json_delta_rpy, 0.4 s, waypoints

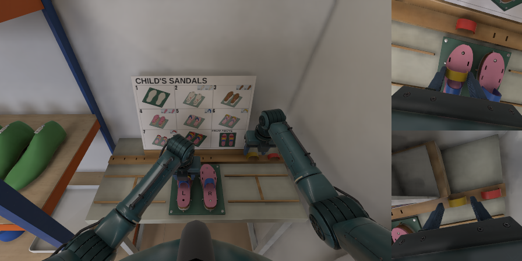R 594 -237 58, 20 0 -98, 1 -100 0, 62. L 485 42 49, 21 0 -98, 0 -100 0, 49. Base. Head 0 43. Camera 112 0 625, 73 0 -68, 0 -100 0

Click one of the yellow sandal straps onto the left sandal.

{"right": {"position": {"x": -0.1, "y": -0.1, "z": -0.2}, "rotation": {"roll": 0.1, "pitch": 0.3, "yaw": -0.3}}, "left": {"position": {"x": 0.1, "y": 0.0, "z": -4.0}, "rotation": {"roll": -0.3, "pitch": 0.5, "yaw": -0.3}, "grip": 0.56}, "base": {"forward": -0.1, "left": 0.1, "turn_left": 0.0}, "head": {"pan": -0.1, "tilt": 0.0}}
